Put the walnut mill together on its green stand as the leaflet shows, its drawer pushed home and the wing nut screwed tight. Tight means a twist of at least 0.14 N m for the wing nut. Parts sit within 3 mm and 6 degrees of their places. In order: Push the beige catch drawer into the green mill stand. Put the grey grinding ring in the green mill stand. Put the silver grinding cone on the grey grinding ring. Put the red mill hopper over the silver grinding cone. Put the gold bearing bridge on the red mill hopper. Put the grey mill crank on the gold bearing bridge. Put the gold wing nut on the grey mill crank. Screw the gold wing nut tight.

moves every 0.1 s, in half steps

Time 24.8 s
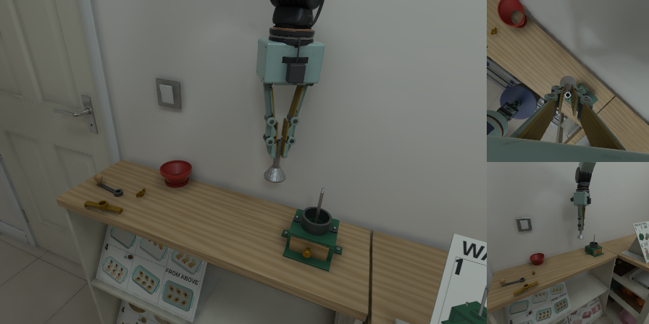C530 R527575400500600501598500518016e466427321

R593448438498508501500
R595458437499506498500
R584476445498506497500
R561498458498506497500
R539514476
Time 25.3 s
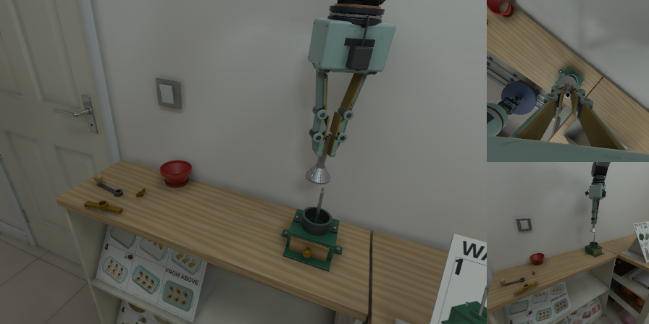C530 R549567385498600501599501512016e475427312

R518516488
R503510498
hold
R498500501
hold
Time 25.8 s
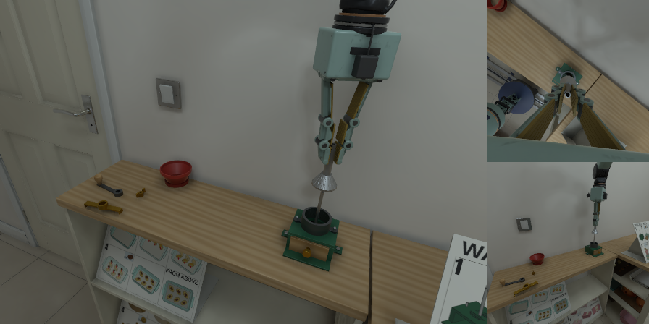C530 R552570383500600500599500512016e477428313

hold
hold
hold
hold
R500508500
R500522500
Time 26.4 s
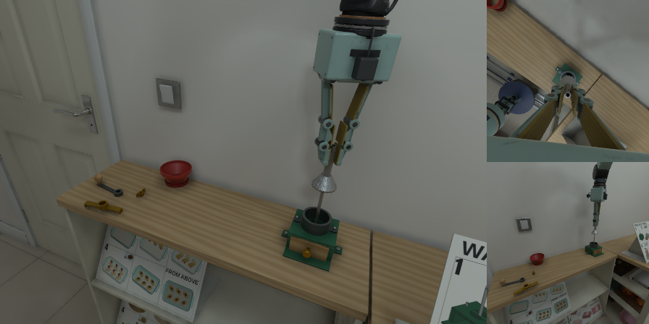C530 R552571383500600500599500512016e477428313

R500534500
R500542500
R500560500
R500574500
R500580500
